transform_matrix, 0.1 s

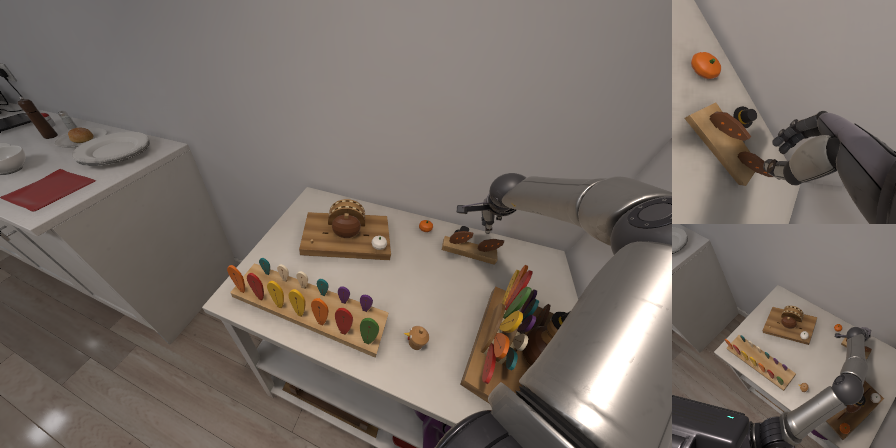R 424 -620 975, -16 -16 -97, 71 -70 0, 18, tips 13 24 105, 20 54 105, 5 55 105, -9 33 56. Base. Head -24 43. Camera 126 -37 1458, 67 -30 -68, -41 -91 0
matrix: 0.683 0.713 -0.159 0.424 0.695 -0.701 -0.161 -0.620 -0.226 -0.001 -0.974 0.975; gripper: 0.018; thumb: 0.013 0.024 0.105; index: 0.020 0.054 0.105; middle: 0.005 0.055 0.105; ring: -0.009 0.033 0.056
base: 0.000 0.000 0.000
head: -0.427 0.746

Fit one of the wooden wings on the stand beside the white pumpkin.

matrix: 0.700 0.690 -0.185 0.407 0.667 -0.724 -0.176 -0.653 -0.255 0.000 -0.967 0.960; index: 0.019 0.055 0.105; ring: -0.009 0.034 0.055
